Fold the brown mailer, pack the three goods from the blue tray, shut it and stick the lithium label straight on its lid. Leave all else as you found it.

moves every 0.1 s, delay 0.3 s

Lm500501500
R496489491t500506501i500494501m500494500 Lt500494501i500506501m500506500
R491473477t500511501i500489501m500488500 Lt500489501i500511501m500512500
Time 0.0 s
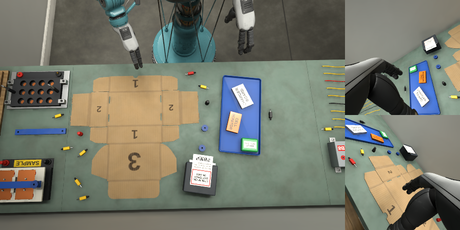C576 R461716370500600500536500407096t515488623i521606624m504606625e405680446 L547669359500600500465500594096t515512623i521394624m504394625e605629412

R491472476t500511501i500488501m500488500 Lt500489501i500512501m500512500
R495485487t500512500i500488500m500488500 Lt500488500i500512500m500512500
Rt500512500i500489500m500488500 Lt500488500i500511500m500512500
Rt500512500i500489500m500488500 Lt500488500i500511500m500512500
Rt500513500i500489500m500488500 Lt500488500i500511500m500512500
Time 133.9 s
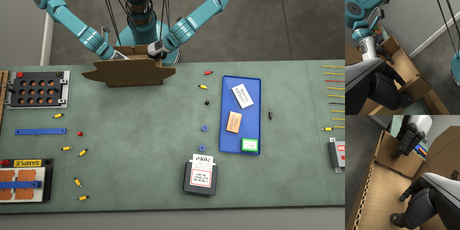C576 R449748365500600499590499456019t515523624i515571626m507544574e375702424 L484739376507600500599493510012t515470625i515429625m506456574e550696430

Rt502502500i500499499 L503501500t501492498i501509498
L504501499t501491498i501509498m500500498
Lt501491497i502511497
Rt501501500 L503500499t501490497i502512497
Ri501499500 L504500500t501490497i502514496m500500499
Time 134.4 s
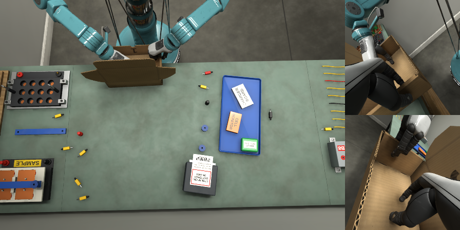C576 R449748365500600499590500455017t517525625i515570626m507544574e375702424 L485739376507600500599493510005t516466623i515434625m507456570e550696430

Lt501490497i502515496
Rt500501500 Lt501490497i502517495
Ri500498500 L503501499t501489496m500500499
Rt499500500 L503501499501500499500t501488496i502519494
Lt501487495i503520493m500500499
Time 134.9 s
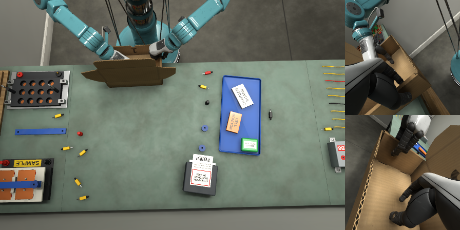C576 R449748365500600500589500455017t517525625i515570625m507544574e375702423 L485739376506600500599494510003t516463623i516434625m507456568e551696431

Rt498500500 Li503521493
Lt502486495i504522493m500500499
Lt502485494i504523492
Rt498500500i501498500 Lt502484494m500500499
Rt497500500 Lt502483493i503524491
Ri501497500 Lt502482492i503525490m500500499
Rt497500500 Lt502481492i504526490
R498508502t497494500i501503500
R498503502t497487500i501511500 Lt503480491i505528489m500500499
R502499501500497499500t496482499i501515499 Lt503479490i505529488
R511497498499493496500t497482499i500516499 Lt503477490
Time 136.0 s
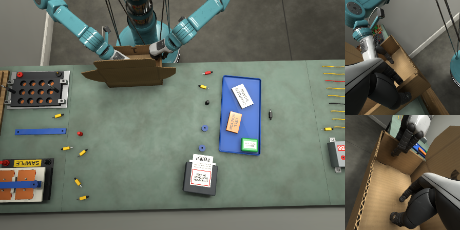C576 R449748365501600499589499455017t516525624i515569626m507544574e375702424 L485739376506600501599494510002t515463623i515434625m507456566e551696430

R519496495498489493500t499489499i500508500 Lt503474489i504528488m500500499
R523496494497487492500t501500500i499500500 Lt504473488i505528488
R524496494497487491500t502505501i499497501 Lt504471487i505528487
R525497494497487491500 Lt504471486i506529486m500499499
R523499495498488492500 Lt504470485i505530485
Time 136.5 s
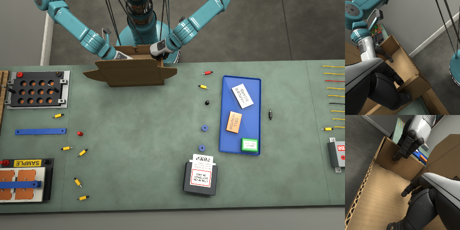C576 R456747364508600498594491468044t513505623i516585625m507544574e378701421 L486739376507600501599493510003t515465623i515437624m507456565e551696430

R519501496498490493500t501502500i500499500
R514504497499494496500 Lt504468484i506531485m500500499
R510507499499497498500
R506510501
hold
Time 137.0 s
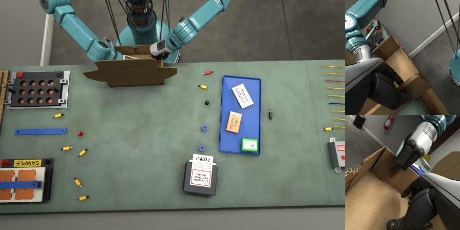C576 R466746362521598497597479486037t515511624i515583626m507544574e384700417 L486739376507600501599493510002t516464623i515438624m507455564e551696430

Rt499504501 Lt504468484i505525487
Rt499505501
hold
Ri500498500 L498500500500500501500
R499503501t499509500i500492500 L498500499499500504500
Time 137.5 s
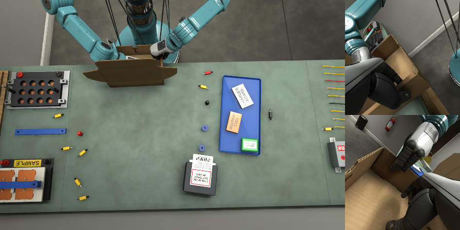C576 R468746361521598497597479487039t515508624i515582625m507544574e387699415 L487739376508600501599492510000t516461623i516443623m507455563e551696430

R498495501500501498500t499512500i500488500 L498501498499501507500
R495491500499506496500t500511500i500489500 L499501498500501506500
R490491498498511495500t500509500i500494500
R487496498498515495500t501506499i501492498 Lt504470484i506527486
R486499496497517495500t500499500i500499500
R485500496497518494500t500502500
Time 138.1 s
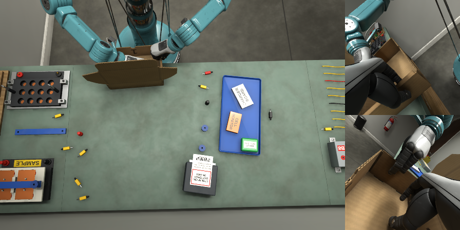C576 R467744361523597495596477482023t515519624i515571626m507544574e383701418 L486739376501600500600499509000t516460622i516443623m507455563e552696432

R485500496497518494500t501511498i501490498m500500499
R485501497497518495500t500501500i500501500m499500500
R485501497497518495500t500499500
R485501496497518495500m500500501
R485500496497518495500
